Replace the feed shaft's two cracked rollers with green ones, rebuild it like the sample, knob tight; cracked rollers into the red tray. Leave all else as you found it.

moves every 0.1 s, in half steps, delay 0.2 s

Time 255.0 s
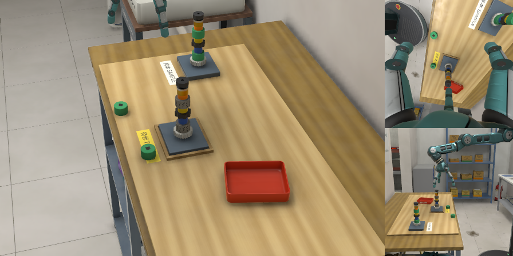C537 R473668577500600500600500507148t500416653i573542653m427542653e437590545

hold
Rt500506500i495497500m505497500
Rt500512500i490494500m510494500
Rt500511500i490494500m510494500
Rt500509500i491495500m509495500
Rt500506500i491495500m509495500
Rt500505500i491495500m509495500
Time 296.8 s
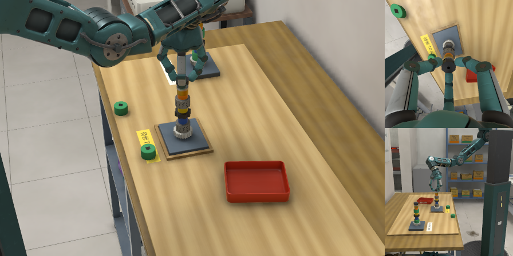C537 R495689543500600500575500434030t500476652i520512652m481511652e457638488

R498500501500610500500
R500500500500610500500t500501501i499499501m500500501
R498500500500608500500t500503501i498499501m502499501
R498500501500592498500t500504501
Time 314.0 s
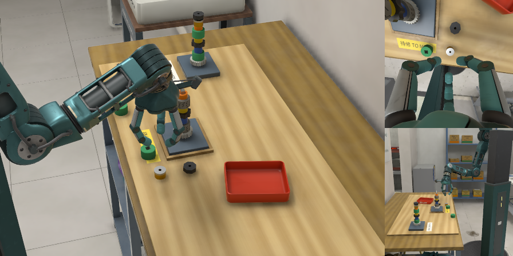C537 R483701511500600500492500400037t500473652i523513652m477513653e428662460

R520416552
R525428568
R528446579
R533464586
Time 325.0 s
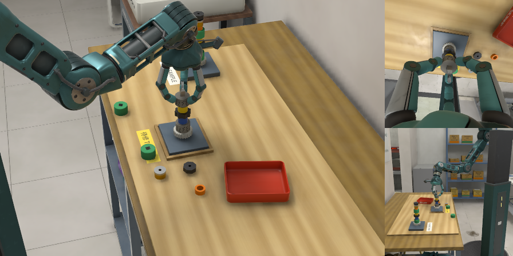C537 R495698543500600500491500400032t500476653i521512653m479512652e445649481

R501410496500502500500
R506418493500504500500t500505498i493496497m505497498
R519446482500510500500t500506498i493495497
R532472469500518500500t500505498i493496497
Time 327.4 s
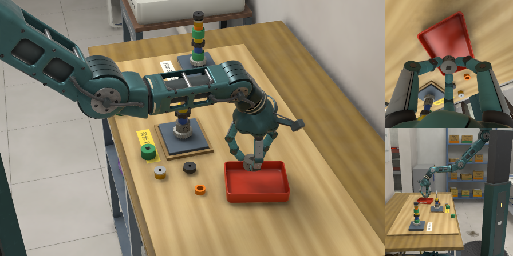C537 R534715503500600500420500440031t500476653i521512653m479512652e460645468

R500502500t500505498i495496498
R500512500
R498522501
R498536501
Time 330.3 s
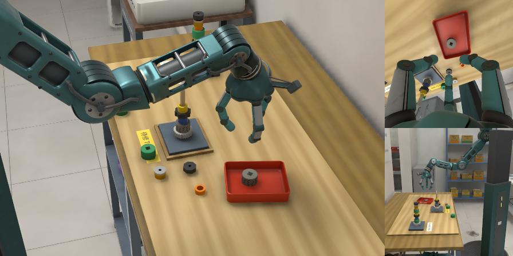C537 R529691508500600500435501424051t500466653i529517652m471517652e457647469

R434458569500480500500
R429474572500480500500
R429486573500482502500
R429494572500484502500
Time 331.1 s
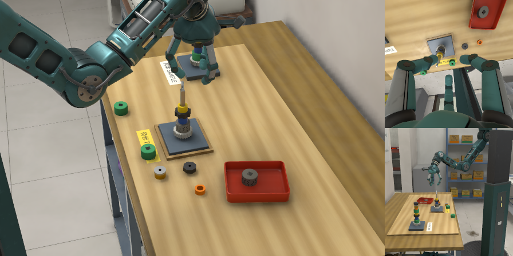C537 R500679538501600500458500409051t500466653i529517652m471517652e446648482

R489576510
R498592501
R500594500t500501500m501499500
R500580500t500505499i495497499m505497499
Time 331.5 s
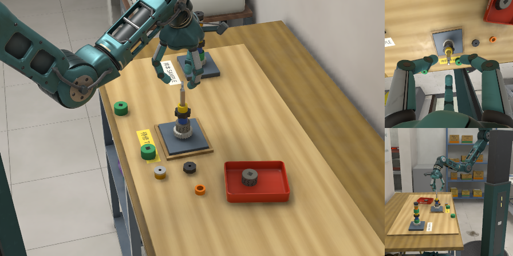C537 R495692543499600500461499408051t500466653i529517652m471517652e442651481

R500560500t500501500i500500501m501500500
R500542500i499500500
R500526500
R500512500
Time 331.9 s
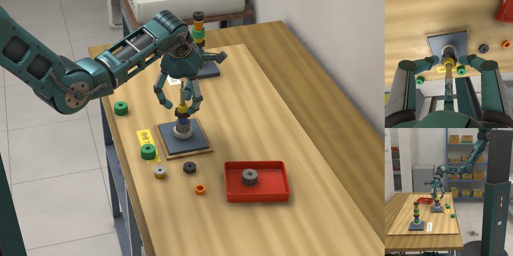C537 R495710543499600500462500408047t500468652i528516652m473516652e441652480

hold
hold
Rt500504500i497499500m503498500
Rt500505500i497498500m504498500
Rt500505500m504498500
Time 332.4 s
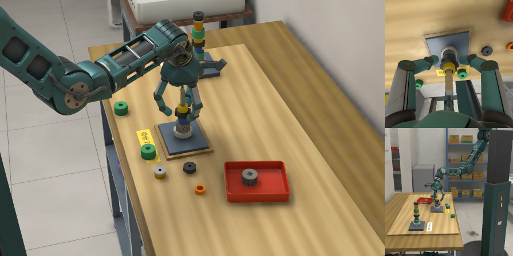C537 R495711543500600500461500408045t500469653i527515652m473515652e441652480

Rt500505500i497498500m504498500
Rt500505500i497498500m504498500
Rt500505500i497498501m504498500
Rt500501500i501500500m504498500
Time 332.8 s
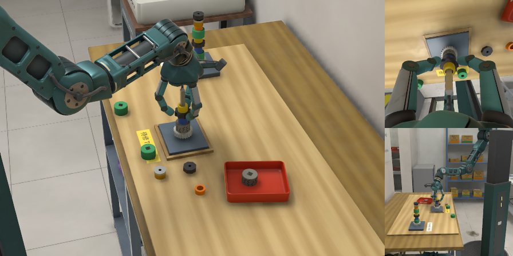C537 R495711543500600500461500408036t500475653i524514652m477513652e441652480

Rt500502499i498499499m502499499
Rt500506497i493496497m506497497
Rt500505498i494496498m505497498
Ri495497498m504498498
hold
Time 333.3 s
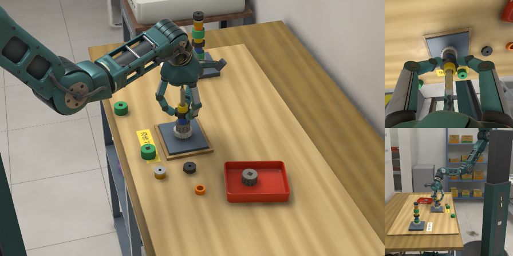C537 R495711543500600500461500408033t500476652i523513652m479512652e441652480

Rm505498498
hold
hold
R500486500i495497498
R500468500t500505498
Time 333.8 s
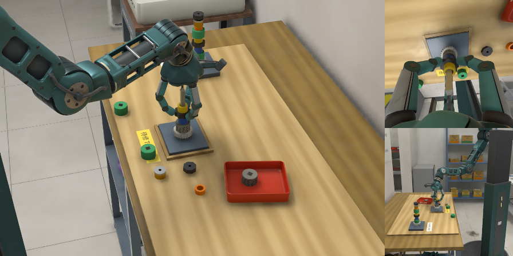C537 R495711543500600500461500408034t500476652i523513652m479512652e441652480

R500444498m505497498
R499420498
R500404500i494497498
R500400500m506497498
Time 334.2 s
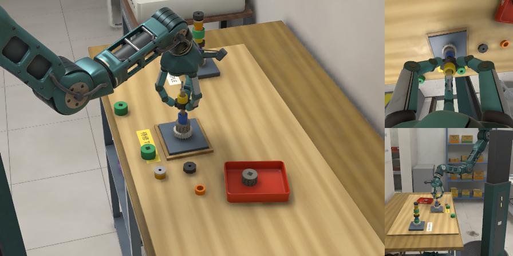C537 R495697543500600500461500408033t500476652i523513652m479512652e441652480

R499414496t500506498i494496498m506497498
R497438485m507497498
R495466453
R490488422
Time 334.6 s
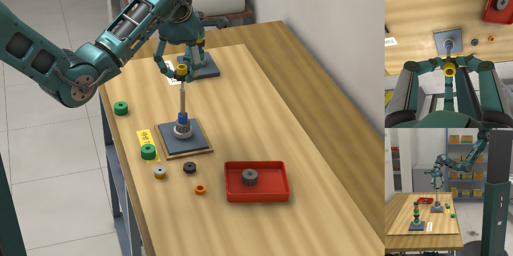C537 R495681541500600500461500408033t500476652i523513652m479512652e444649483

R489500401
R486504394
R486512394
R487524398
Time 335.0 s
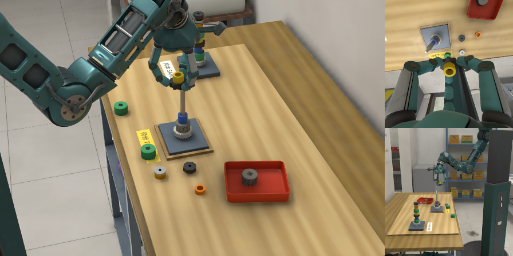C537 R492680521500600501461501408033t500476652i523513652m479512652e440656471

R489542407
R489558415
R492576432
R494590449
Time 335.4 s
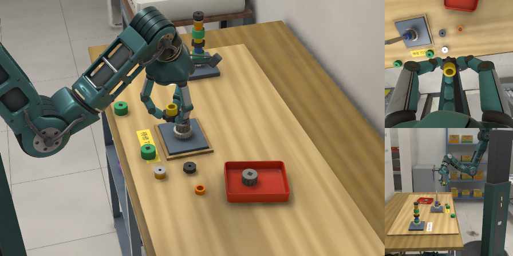C537 R489690499500600501461500408033t500476652i523513652m479512652e430662458

R495600468
R498602483
R500598492
R500588498
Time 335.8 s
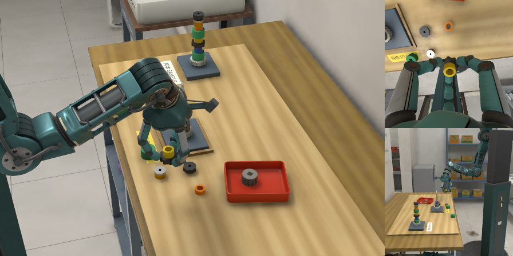C537 R488712492499600500461500408033t500476652i523513652m479512652e421665452

R500564500
R498538500
R498518500
hold
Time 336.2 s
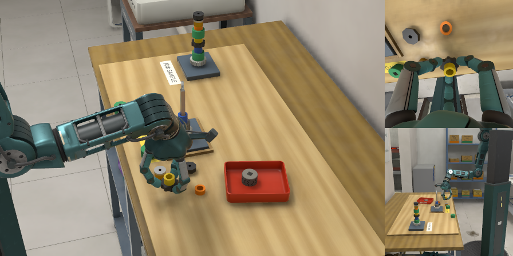C537 R488724492499600500461500408033t500476652i523513652m479512652e420665452

hold
hold
hold
R500510500
R500520500
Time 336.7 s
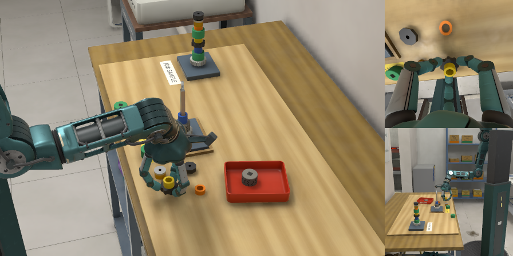C537 R488725492500600500461500408033t500476652i523513652m479512652e420665452

R500522500
R500520500
R500516500t500505498i493495497m507497497
R502508500t500504499i495496498m505498498
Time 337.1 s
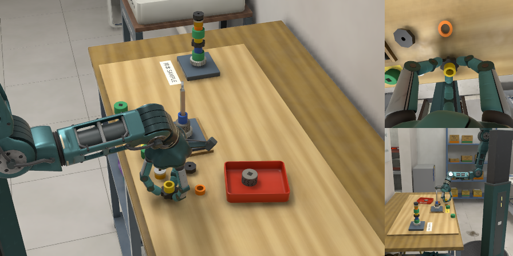C537 R488730492499600500462500408033t500476652i523513652m479512652e420665452

R500504500t500501499i498499499m502499499
Rt500499500i501500500m499500500
Rt500499500i501501500m499501500
Rt500498500i502501500m498501500
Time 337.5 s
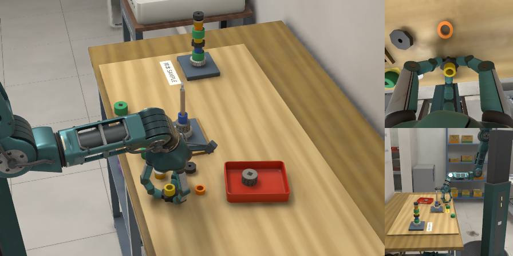C537 R488731492500600500461500408035t500475652i524514652m478513652e421665452

Rt500498500i502501500m498501500
Rt500494500i505503500m495503500
Rt500494500m495503500
Rt500495500i502501500
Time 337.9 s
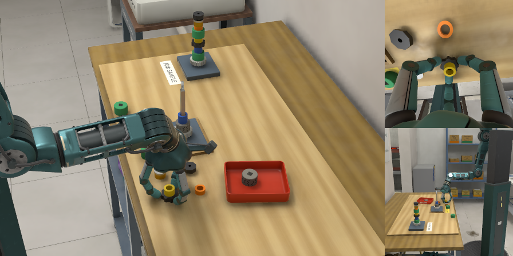C537 R488731492500600500461500408041t500472652i527515652m476514652e420665452

hold
R500494500t500505500i496498500m504498500
R500482500t500505500
R500460500t500505500i496498500
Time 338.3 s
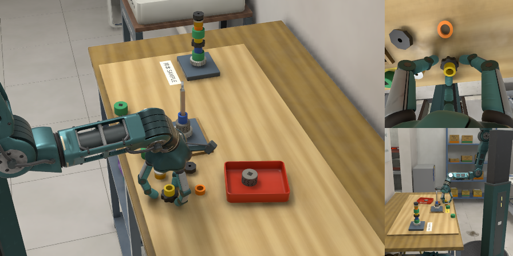C537 R488730492500600500461500408047t500468653i528516652m473516652e420665452

R500434500t500501500i499499500
R499414504t500505498i495497498m505497498
R501402506t500501500i499499500m501500500
R503398515t500502499i498499499m502499499
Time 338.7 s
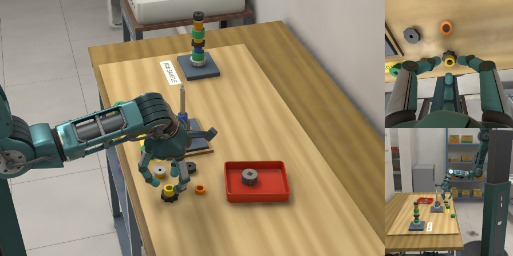C537 R488717492500600500461500408037t500473652i524514652m477513652e420665452

R504400528t500504499i495497499m505497498
R507406541t500499501i500500501m499501501
R507414555
R510426570
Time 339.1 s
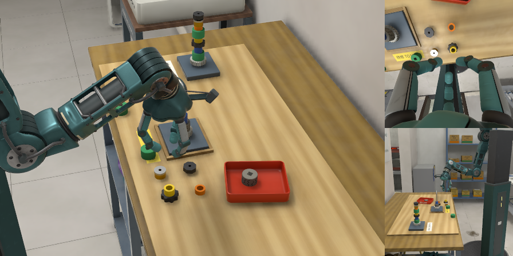C537 R489693500500600500461500408031t500476652i521512652m479512651e427663456

R511440583
R511456591t500499500
R512468597
R513480600
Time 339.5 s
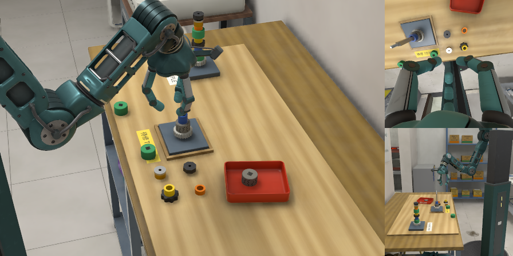C537 R491681516500600500461500408036t500474653i523513652m477513653e438658468

R513490600
R510504587
R508522568
R504546542
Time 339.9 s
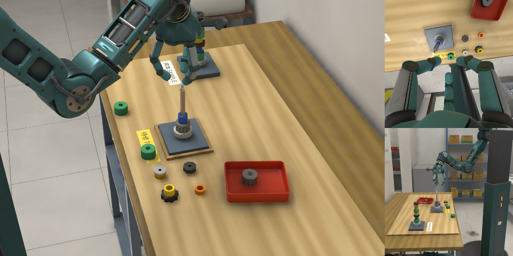C537 R494680539499600499461499408036t500473653i523513652m477513653e444650481

R502572517
R501592502
R500600498
R500594498t500503499i497499499m503498499
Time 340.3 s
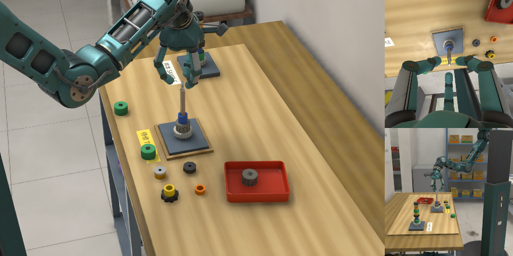C537 R495694543499600499461499408036t500473653i523513652m477513653e443650482

R500578498t500506498i493496497m507496497
R500556500t500502499i498499499m502499499
R498536500t500499501i501501501m499501501
R498520500
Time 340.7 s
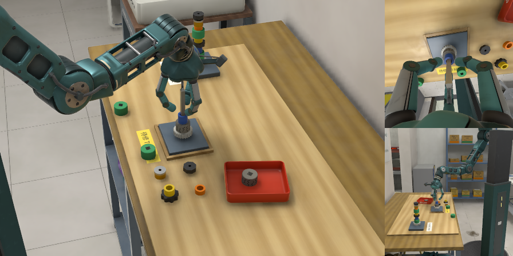C537 R495711543499600500461499408027t500477651i519511651m481511651e441652480

hold
R500502500
Rt500503500i498499500m502499500
Rt500506500i496498500m504497500
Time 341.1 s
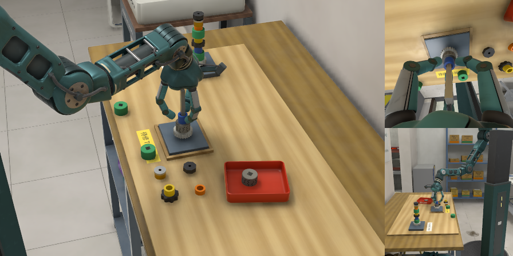C537 R495714543500600500461500408032t500475653i521512652m479512653e441652480

hold
Rt500506500i496498500m505497500
Rt500506500i496498500m505497500
Rt500506500i496498500m505497500
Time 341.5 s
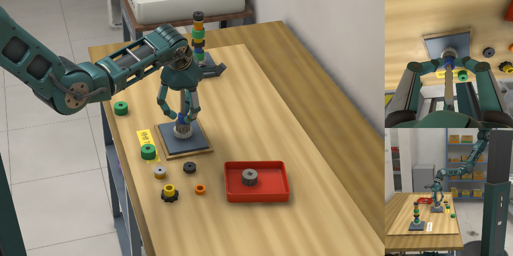C537 R495714543500600500461500408021t500482653i517510652m484509653e441652480

Rt500502499i498499499m502499499
Rt500505497i494496496m506496496
Rt500506496i492496495m508496495
Ri493496496m507496496
Ri493496497
Rt500505498
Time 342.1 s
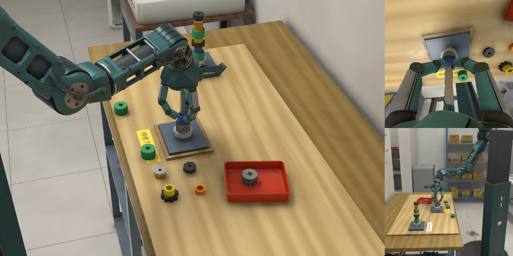C537 R495714543500600500461500408018t500484652i516509652m485509652e441652480

hold
R500496500
R500486500
R500472500
R500446500
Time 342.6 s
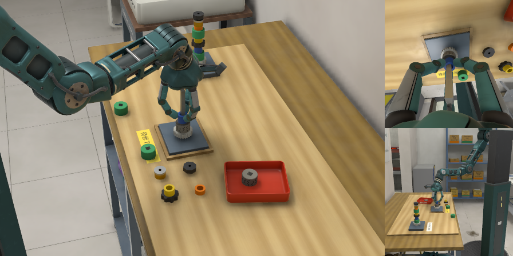C537 R495712543500600500461500408018t500483652i516509652m485508652e441652480

R500422500
R500406500
R500400500
R500402498
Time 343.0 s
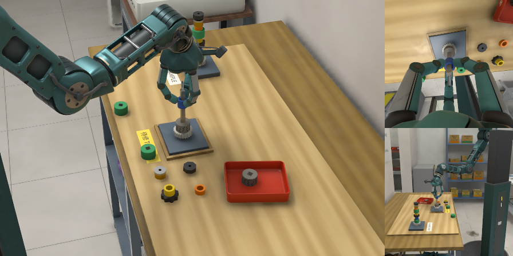C537 R495697543500600500461500408018t500483652i516509652m485508652e442651481

R501414494
R505436479
R510462459
R516486432
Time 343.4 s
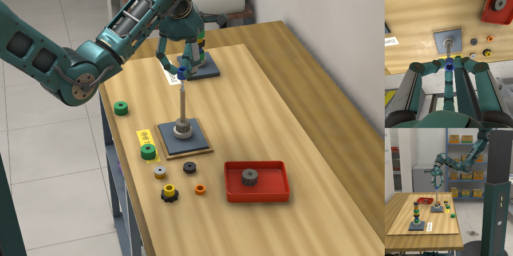C537 R495678540500600500461500408018t500483652i516509652m485508652e445649483

R521498411
R524502401
R522504398
R522504398
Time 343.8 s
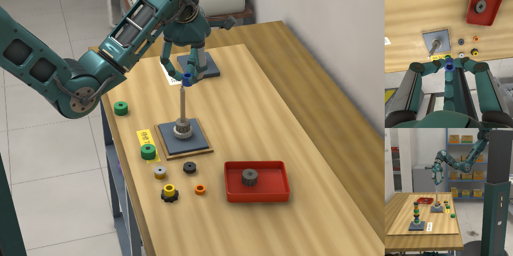C537 R499677523500600501461500408018t500483652i516509652m485508652e446652474

R524506399
R524514401
R521526402
R519542410
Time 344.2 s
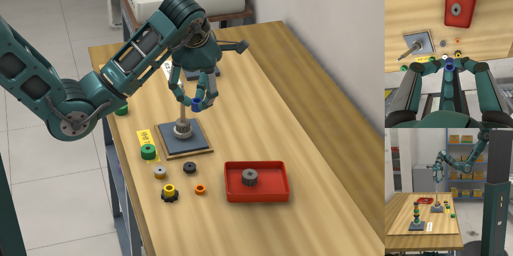C537 R505679498500600501461500408018t500483652i516509652m485508652e446655462

R519560420
R515576438
R511590455
R507598473
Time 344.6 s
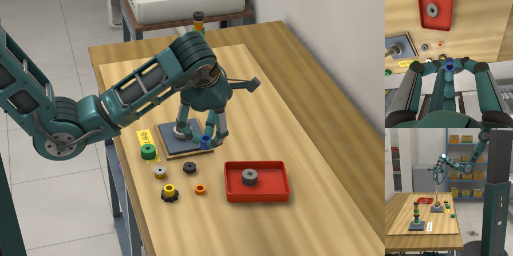C537 R508691483499600500461500408018t500483652i516509652m485508652e442658454

R504600484m506497497
R501594494
R499586498
R500562500
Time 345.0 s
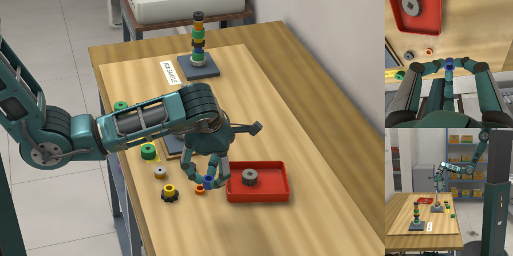C537 R509715479499600500461500408018t500484652i516509652m485509652e438660452

R500536500
R500516500
hold
hold
